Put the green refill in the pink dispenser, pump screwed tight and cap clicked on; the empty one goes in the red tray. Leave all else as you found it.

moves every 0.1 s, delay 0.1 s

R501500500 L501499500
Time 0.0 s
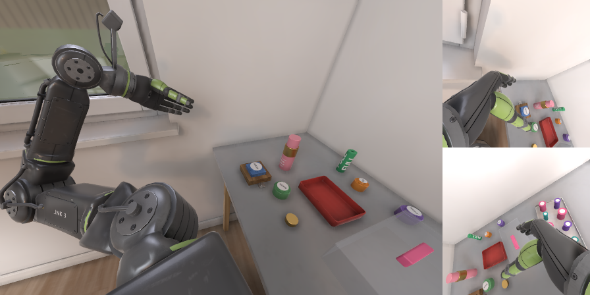C537 R580547261500554584588540474096t515488623i521606624m504606625r487607622l472604602e601525169 L475538353591541498513465407096t515512623i521394624m504394625r487393622l472396602e399572300 E559537

R501498500 L501498500
R502495500e500495500 L502494500e500495500
R502490499e500490499 L502489499e500489500
R502485499e500484500 L502484499e500485499
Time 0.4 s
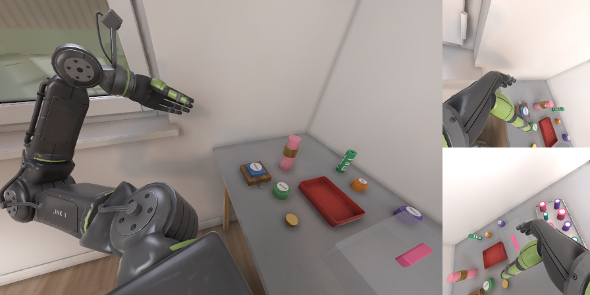C537 R580546261500554584588540474096t515488623i521606624m504606625r487607622l472604602e601525169 L475537353591541498513465407096t515512623i521394624m504394625r487393622l472396602e399572300 E559537

R501481500e500480500 L501480499e500481499
R501476500e499478500 L501476500e500477501
R501475500e499479500 L501475500e500477502
R502478500e500480500 L502477500e500479502
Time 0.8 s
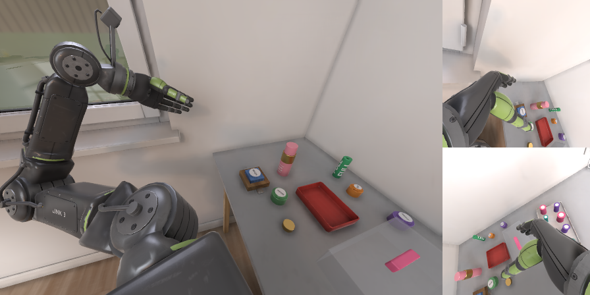C537 R580545261500554584588540474096t515488623i521606624m504606625r487607622l472604602e600525169 L475536353591541498513465407096t515512623i521394624m504394625r487393622l472396602e399572301 E559537

R502481499e500480500 L502479500e500481500
R501481499e500480500 L502480499e500481499
R501481499e500481500 L501481499e500482499
R501480500e500481500 L501480500e500481500
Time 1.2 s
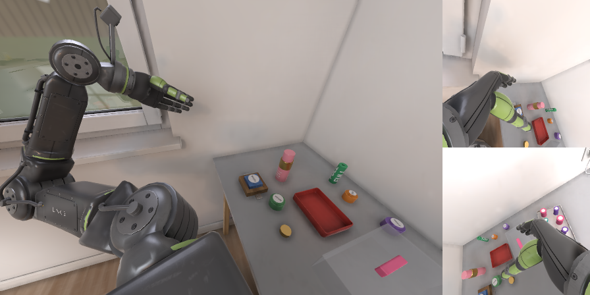C537 R580545261500554584588540474096t515488623i521606624m504606625r487607622l472604602e600524169 L475536353591541498513465407096t515512623i521394624m504394625r487393622l472396602e399571301 E559537

R502480500e500481500 L501479500e500481500
R502481500e500481500 L502480499e500481500
R502482499e500481500 L502481499e500481500
R502482499e500481500 L502481500e500481500
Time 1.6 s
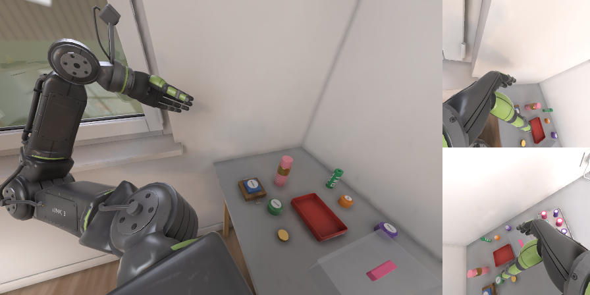C537 R580545261500554584588540474096t515488623i521606624m504606625r487607622l472604602e600524169 L475536353591541498513465407096t515512623i521394624m504394625r487393622l472396602e399570301 E559537

R502480500e500480500 L502479500e500480500
R501480500e500480500 L502479499e500480500
R501481499e500481500 L502481499e500482500
R501481499e500481500 L502481500e500481500
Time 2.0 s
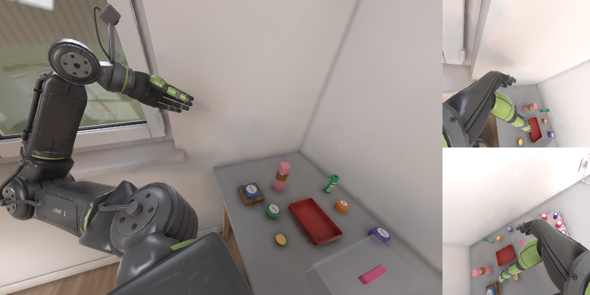C537 R580545261500554584588540474096t515488623i521606624m504606625r487607622l472604602e600524169 L475536353591541498513465407096t515512623i521394624m504394625r487393622l472396602e399571301 E559537

R502480500e500481500 L501479500e500480500
R502482500e501482500 L501481499e500482500
R502482499e501481500 L502481499e500482500
R502480499e500479500 L502479499e500479500
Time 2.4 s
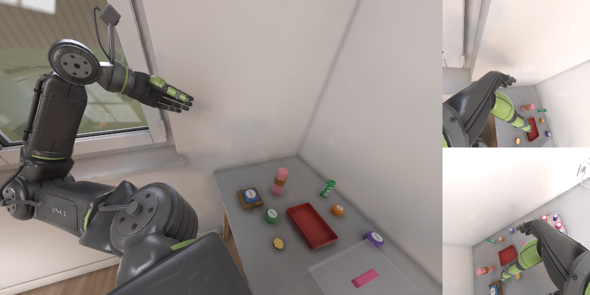C537 R580545261500554584588540474096t515488623i521606624m504606625r487607622l472604602e600525169 L475536353591541498513465407096t515512623i521394624m504394625r487393622l472396602e399572301 E559537

R501479499e500479500 L502478499e500479500
R501480499e500480500 L501479499e500480500
R501482499e500481500 L501481500e500482499
R502486500e501483500 L501485500e500485497
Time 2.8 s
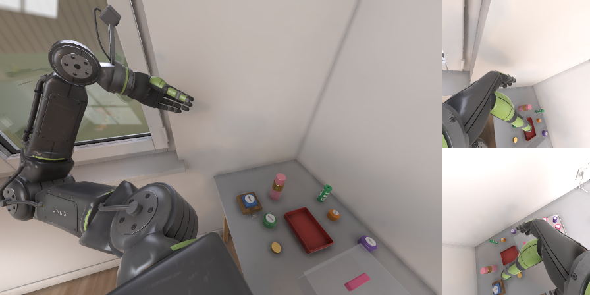C537 R580545261500554584588540474096t515488623i521606624m504606625r487607622l472604602e600524168 L475536353591541498513465407096t515512623i521394624m504394625r487393622l472396602e399571300 E559537

R502491500e501488500 L502491499e500490497
R501496499
L501498499
hold
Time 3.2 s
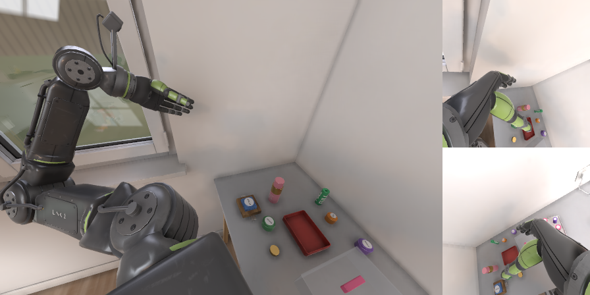C537 R580547261500554584588540474096t515488623i521606624m504606625r487607622l472604602e600524168 L475538353591541498513465407096t515512623i521394624m504394625r487393622l472396602e399572299 E559537

hold
hold
B500500501
B504503510
B510509527
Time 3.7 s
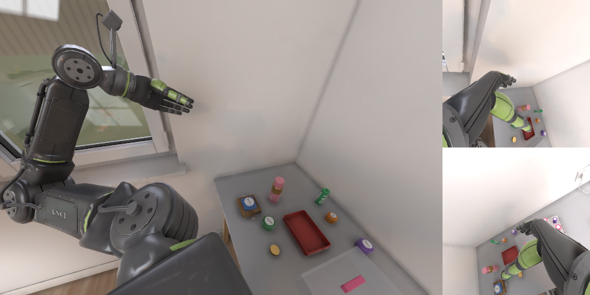C537 R580547261500554584588540474096t515488623i521606624m504606625r487607622l472604602e601524170 L475538353591541498513465407096t515512623i521394624m504394625r487393622l472396602e399572300 E559537

B516515545
B519519556
B520520559
B519518553
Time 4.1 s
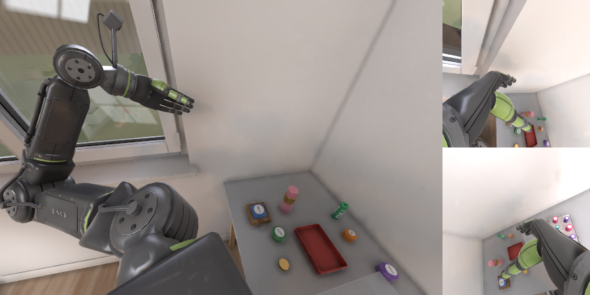C537 R580547261500554584588540474096t515488623i521606624m504606625r487607622l472604602e602525173 L475538353591541498513465407096t515512623i521394624m504394625r487393622l472396602e398572300 E559537

B514514541
B508508523
hold
hold
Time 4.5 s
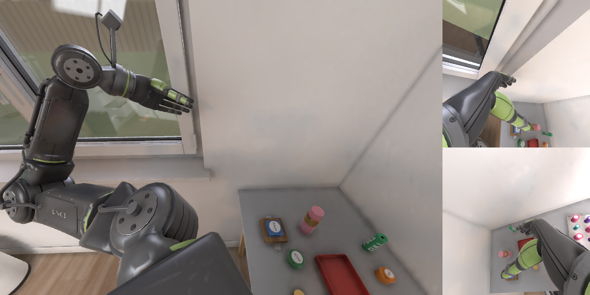C537 R580547260500554584588540474096t515488623i521606624m504606625r487607622l472604602e600524166 L475538352591541498513465407096t515512623i521394624m504394625r487393622l472396602e399572298 E559537

hold
hold
hold
hold
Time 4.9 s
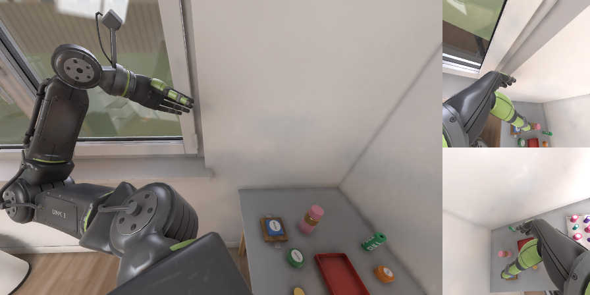C537 R580547261500554584588540474096t515488623i521606624m504606625r487607622l472604602e601524169 L475537353591541498513465407096t515512623i521394624m504394625r487393622l472396602e399572300 E559537

hold
hold
hold
hold
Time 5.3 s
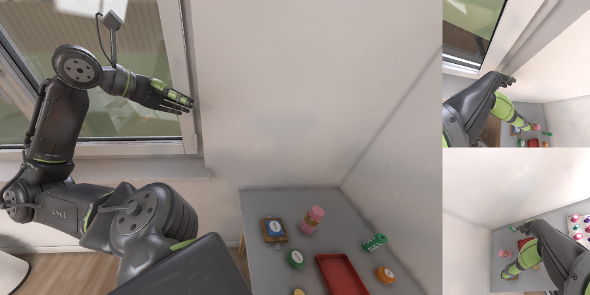C537 R580547261500554584588540474096t515488623i521606624m504606625r487607622l472604602e600524168 L475538353591541498513465407096t515512623i521394624m504394625r487393622l472396602e399572299 E559537

E493501
E472506
E440512
E407519
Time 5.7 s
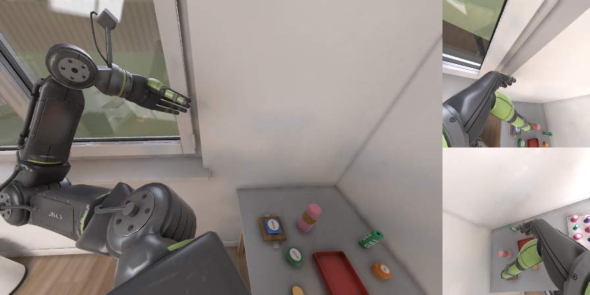C537 R578546266495554584590540480096t515488623i521606624m504606625r487607622l472604602e604524175 L467537351591541503519465408096t515512623i521394624m504394625r487393622l472396602e395572293 E556537

E379525
E362529
E357530
E365528
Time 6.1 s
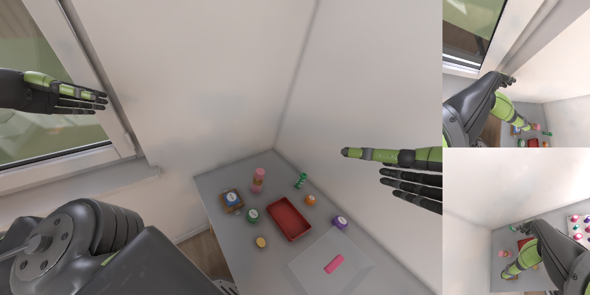C543 R549544302454554571588540526096t515488623i521606624m504606625r487607622l472604602e617522235 L411535321578541548562465429096t515512623i521394624m504394625r487393622l472396602e376569236 E526543

L501499500 E386523
E417517
hold
hold
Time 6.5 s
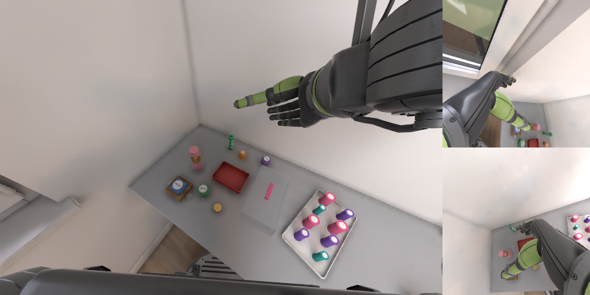C549 R510542318427554542566540564096t515488623i521606624m504606625r487607622l472604602e601520290 L378533273547541578587465465096t515512623i521394624m504394625r487393622l472396602e387567181 E499549

hold
hold
hold
hold
hold
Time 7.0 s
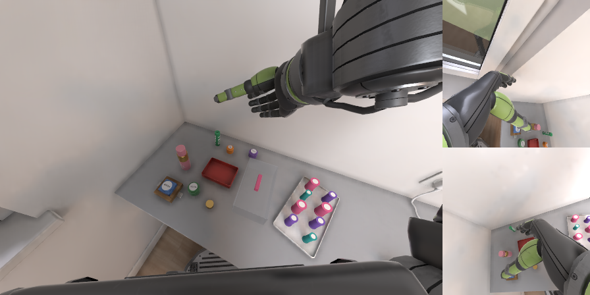C549 R506542319425554539563540566096t515488623i521606624m504606625r487607622l472604602e598520294 L376533267544541580588465469096t515512623i521394624m504394625r487393622l472396602e389567176 E497550

hold
Rr500497501
Ri501500500m501500500r500476499l501488505
Ri502500500m502500500r501442481l505457504
Rr502439455l507437481
Ri502500500r502460450l506449455
Rl502477457
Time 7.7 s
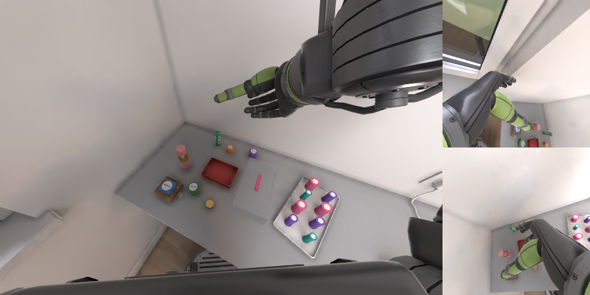C549 R506542319425554539563540566096t515488623i523605624m506606625r489544592l477550598e598520294 L376533267544541580588465469096t515512623i521394624m504394625r487393622l472396602e389567176 E497550

Rr501499488l500497475
Rl500500494
Rr501501495l501500496
R500501500499500501500
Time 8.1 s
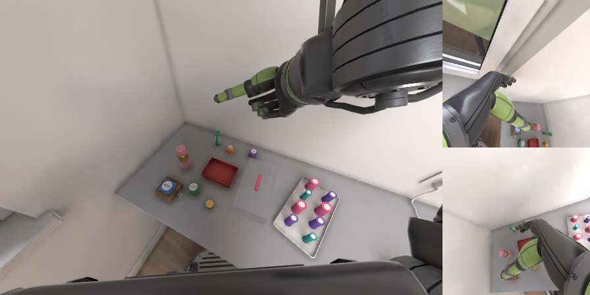C549 R506542319425554539563540566096t515488623i524605624m506606625r490540571l478538562e598520294 L376533267544541580588465469096t515512623i521394624m504394625r487393622l472396602e389567176 E497550

R497502499497500503500
R493504497495499506500
R490506494492498508500e500503502
R486508491489498511500e499503502
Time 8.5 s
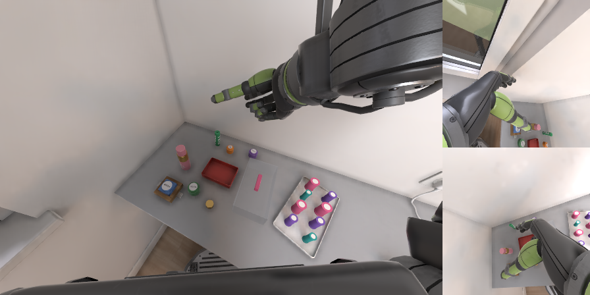C549 R504543318422551535560547565096t515488623i524605624m506606625r490541566l479539560e598521295 L376533267544541580588465469096t515512623i521394624m504394625r487393622l472396602e389567176 E497550

R483508489486499514500e499506504
R480508487483499516500e498509506
R478507484480500518500e498509506
R476506481476500519500e498509506
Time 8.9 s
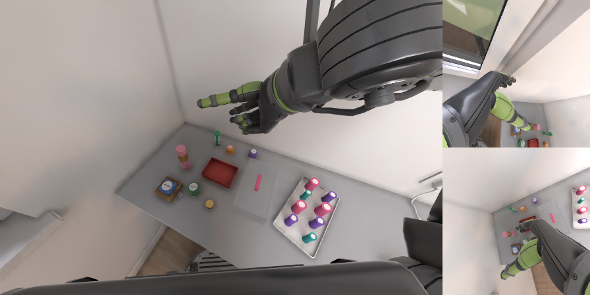C549 R495546312411540524546572552096t515488623i524605624m506606625r490541566l479539560e597524298 L376533267544541580588465469096t515512623i521394624m504394625r487393622l472396602e389567176 E497550

R475504478473501521500e498512507
R475500477469502523500e498516508
R475495476465503524500e498517508
R475490476461504524500e498515507
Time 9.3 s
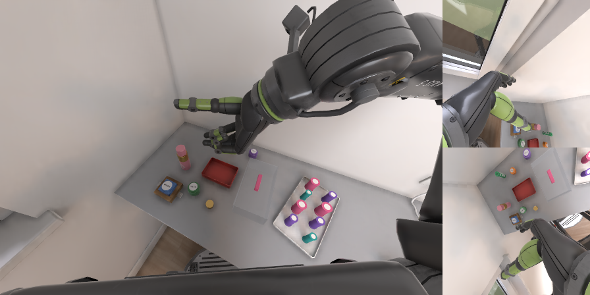C549 R483547302402517514519597513096t515488623i524605624m506606625r490541566l479539560e596530301 L376533267544541580588465469096t515512623i521394624m504394625r487393622l472396602e389567176 E497550

R477485477457505524500e498517507
R479480480453506523500e496519508
R481474485450506523500e497521508
R484470492447507523500e497524508
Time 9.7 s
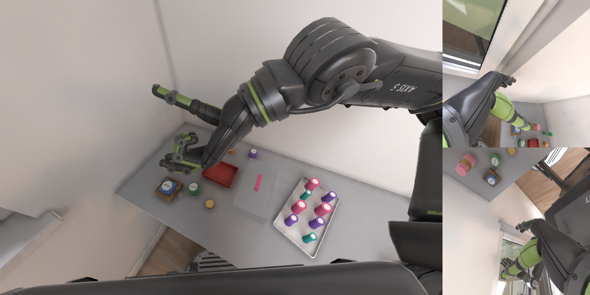C549 R473538293402493519484585450096t515488623i524605624m506606625r490541566l479539560e594537304 L376533267544541580588465469096t515512623i521394624m504394625r487393622l472396602e389567176 E497550

R488467499444507522500e496523507
R491467507441505521500e495524507
R494470515440504520500e495524506
R495476521440504519500
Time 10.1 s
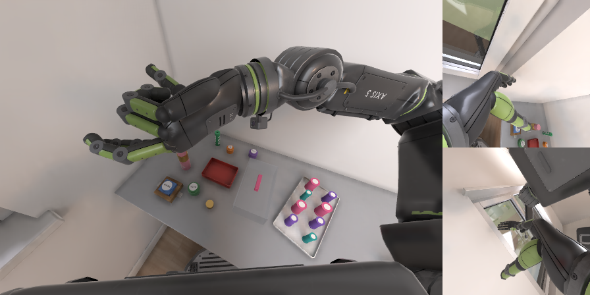C549 R468525294408487538461510409096t515488623i524605624m506606625r490541566l479539560e593546307 L376533267544541580588465469096t515512623i521394624m504394625r487393622l472396602e389567176 E497550

R496484527440503518500
R496493532441503517500e489525507
R497504536441503516500e489524506
R498513538443504516500e487522505
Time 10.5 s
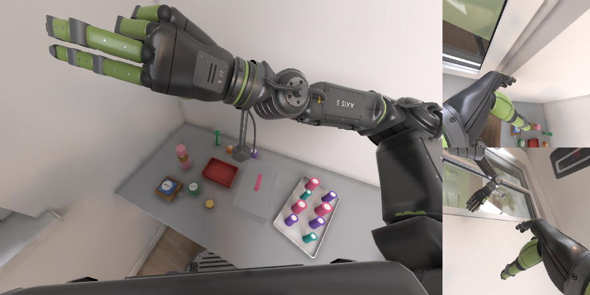C549 R466520307412503547466427441096t515488623i524605624m506606625r490541566l479539560e589556310 L376533267544541580588465469096t515512623i521394624m504394625r487393622l472396602e389568176 E497550

R499523540444505515500e487523504
R501528539447507514500e487521503
R503538538449509513500e490522503
R505545534452511512500e489520502
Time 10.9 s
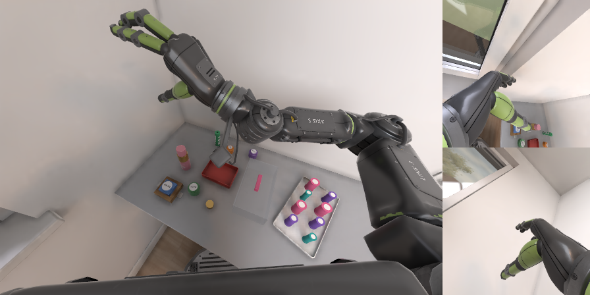C549 R465532324412522543485403518096t515488623i524605624m506606625r490541566l479539560e584566311 L377533267544541580589465469096t515512623i521394624m504394625r487393622l472396602e389568176 E497550

R507549529455512511500e490518501
R509551524459514510500e489519500
R511553519462515508500e489518500
R512552513466515506500e490514500
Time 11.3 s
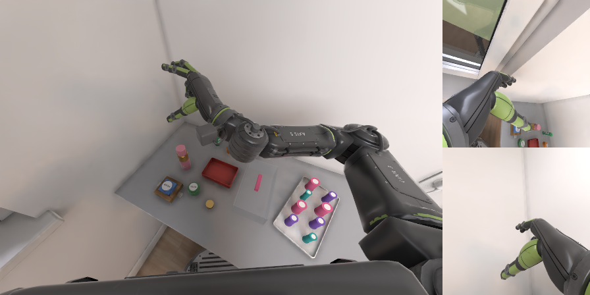C550 R468554336415534540509434574096t515488623i524605624m506606625r490541566l479539560e580574310 L377533267544541580588465469096t515512623i521394624m504394625r487393622l472396602e389567176 E497550

R513551508470515505500e491514499
R514547504473515504500e491515498
R514543500476514502500e491514498
R514537497480513501500e493510499
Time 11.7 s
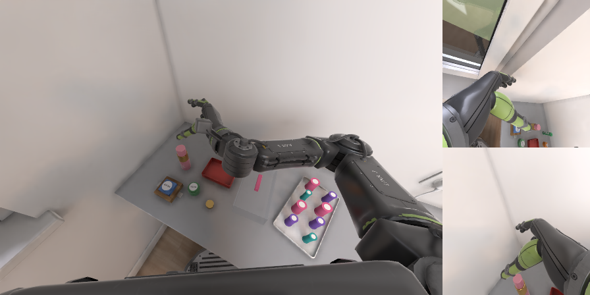C550 R474577339421546541531473591096t515488623i524605624m506606625r490541566l479539560e577580309 L377533267544541580588465469096t515512623i521394624m504394625r487393622l472396602e389567176 E497550

R513532496484511501500e494509498
R511526496487510500500e495507499
R510522496489508499500e495505499
R508515496492506499500e496504500
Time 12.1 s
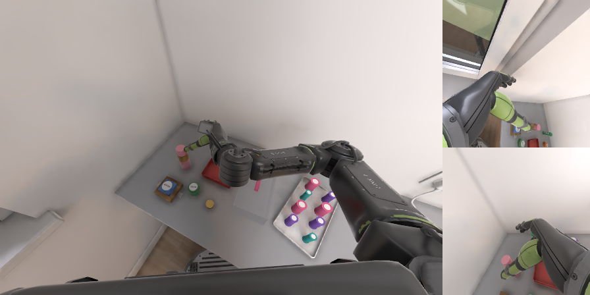C549 R480592337428555542547496588096t515488623i524605624m506606625r490541566l479539560e575584309 L377533267544541580588465469096t515512623i521394624m504394625r487393622l472396602e389567176 E497550

R506510497495504500500e497503500
R503505499498502500500
R502501500499501500500
hold
